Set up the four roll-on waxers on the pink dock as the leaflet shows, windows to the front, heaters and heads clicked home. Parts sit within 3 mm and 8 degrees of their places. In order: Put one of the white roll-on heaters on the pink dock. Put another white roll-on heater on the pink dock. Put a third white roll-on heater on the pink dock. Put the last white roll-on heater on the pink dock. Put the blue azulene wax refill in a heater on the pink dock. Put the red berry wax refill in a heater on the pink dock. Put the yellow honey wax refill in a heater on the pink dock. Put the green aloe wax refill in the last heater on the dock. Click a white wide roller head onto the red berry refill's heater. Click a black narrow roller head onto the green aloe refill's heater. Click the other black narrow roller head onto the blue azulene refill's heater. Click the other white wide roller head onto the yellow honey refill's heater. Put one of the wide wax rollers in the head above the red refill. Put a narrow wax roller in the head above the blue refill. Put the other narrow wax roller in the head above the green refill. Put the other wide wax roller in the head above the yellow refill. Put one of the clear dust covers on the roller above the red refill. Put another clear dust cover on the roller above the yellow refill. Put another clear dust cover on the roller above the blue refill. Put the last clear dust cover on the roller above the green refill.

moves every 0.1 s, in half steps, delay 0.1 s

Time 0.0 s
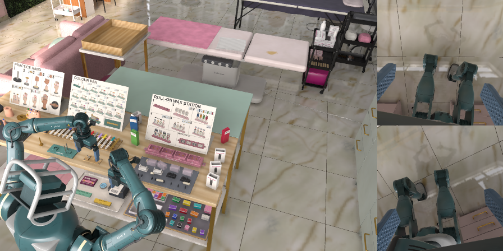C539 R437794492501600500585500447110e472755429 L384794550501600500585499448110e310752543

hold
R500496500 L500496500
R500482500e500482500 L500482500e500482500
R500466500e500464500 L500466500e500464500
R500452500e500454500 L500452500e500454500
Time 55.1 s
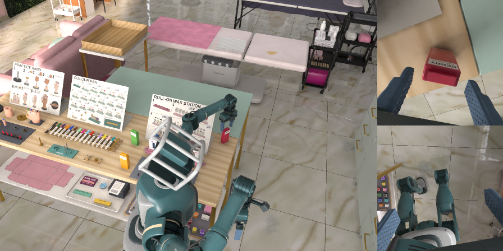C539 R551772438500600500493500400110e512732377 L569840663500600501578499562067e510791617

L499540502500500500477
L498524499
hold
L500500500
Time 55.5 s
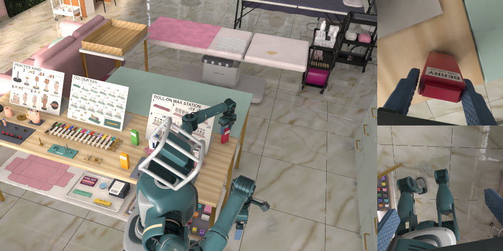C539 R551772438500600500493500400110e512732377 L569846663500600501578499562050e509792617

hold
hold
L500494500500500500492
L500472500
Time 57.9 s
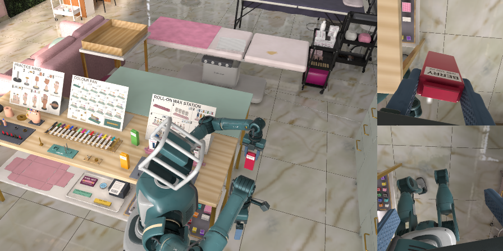C539 R551772438500600499493500400110e512732377 L592810565501600501585499448049e537786605

L528496375500546500500e560446448
L528496375497544500500e559444439
L528494375498544499500e559452429
L529494373498544499500e563470417
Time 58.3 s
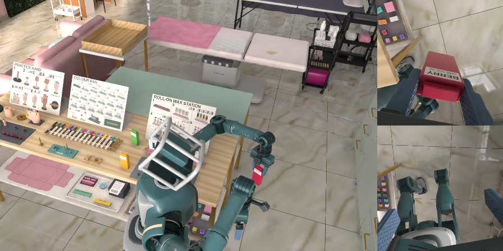C539 R551772438500600499493500400110e512733377 L599809535501600500560499420049e551775592

L528496375500544500500e563486407
L528498375500544500500e558488398
L529496373498546499500
L529494373498546499500
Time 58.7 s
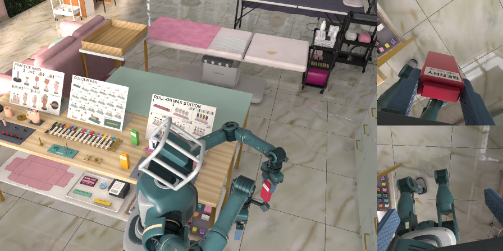C539 R551772438500600499493500400110e512733377 L605809511501600500535500406049e563772571

L528494375498544499500
L526496377498544499500
L526498384498540499500
L520508415500530500500
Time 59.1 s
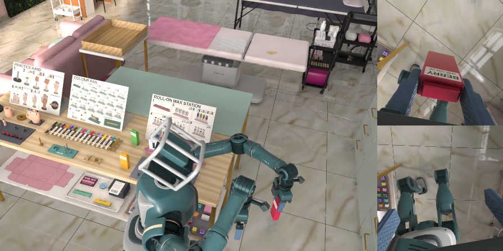C539 R551772438500600499493500400110e512733377 L612808483500600499501499400049e569770545

L513518447501520498500
L507516478
L502506494498502499500
hold
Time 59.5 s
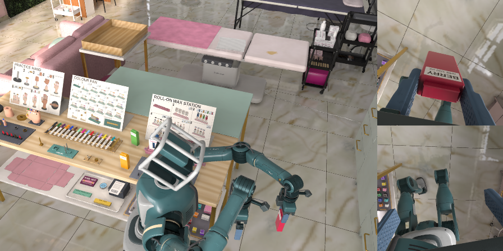C539 R551772438500600500493500400110e512733377 L613811478501600499495499400049e569771538

hold
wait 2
L499498502
L498498503
hold
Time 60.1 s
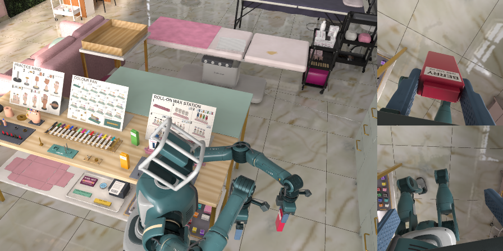C539 R551772438500600500493500400110e512733377 L612811479501600499495499400049e569771538

hold
hold
B499500502
B499500507
B500500515
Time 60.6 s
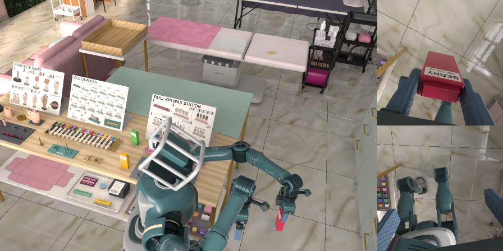C539 R552772439501600500494500400110e512733377 L612811481501600499496499400049e568771539

B501500524
B500500532
B500500539
B500500546
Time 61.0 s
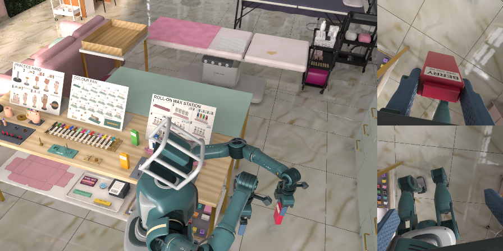C539 R555772445500600500502500400110e522733381 L612811492501600499504499400049e563771547

B500500553
B500500559
B500500565
B500500570
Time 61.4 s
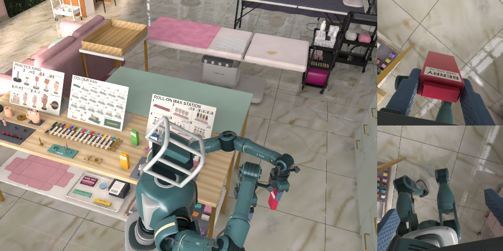C539 R562772461501600500522500402110e539733390 L608811519501600499524499403049e551771561

B500499574
B500499578
B500500582
B500500584
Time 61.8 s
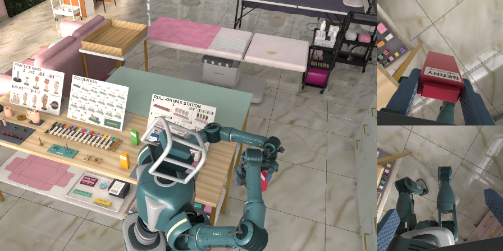C539 R565772479501600500541500409110e559733407 L599811544501600500543499410049e532771576

B500500585
B500500585
B501500585
B501499585
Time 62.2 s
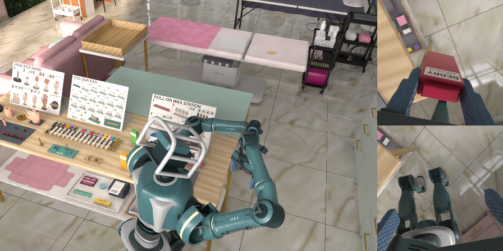C539 R563772504501600500565500424110e576733430 L578811576501600500566499425049e508771587

B500499583
B500500580
B500500577
B500500573
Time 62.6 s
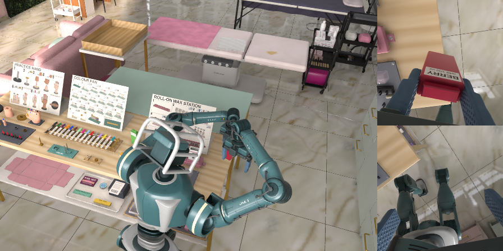C539 R557772523501600500581499441110e586733455 L554811597501600500582499443049e483771591

B500500568
B500500563
B500500556
B500500550
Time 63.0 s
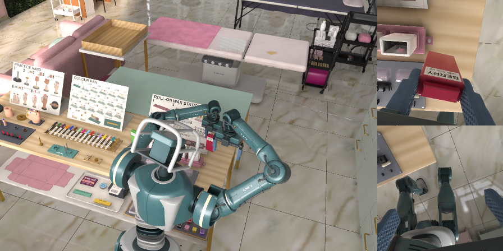C539 R549772536501600500589499455110e590733476 L535811608501600500590499457049e463771591

B500500543
B500500536
B500500528
B500500520
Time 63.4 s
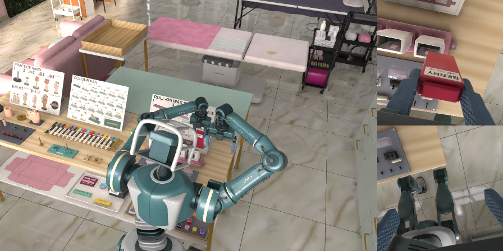C539 R543772543501600500594500465110e590733488 L521811614501600500594499467049e452771589

B500500512
hold
hold
hold
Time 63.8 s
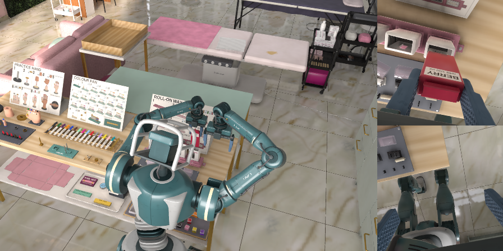C539 R542772545501600500594500467110e590733491 L518811615501600501595499469049e450771588

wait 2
L498498503
L496502505500502500500
L496520505
L499538502
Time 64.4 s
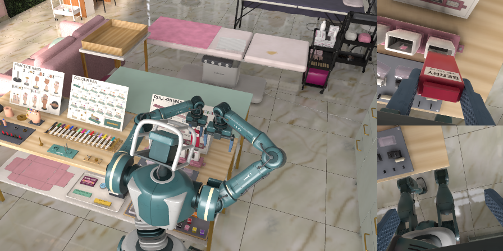C539 R542772545501600500594500467110e590733491 L518812615501600501595499468049e449772588

L500532500
hold
hold
hold
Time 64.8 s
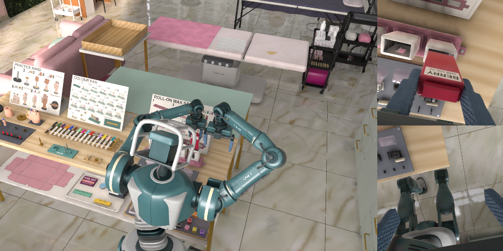C539 R542772545501600500594500467110e590733491 L518816615501600501595499468049e448774589

hold
hold
L502498501
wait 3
L501506498502500501500
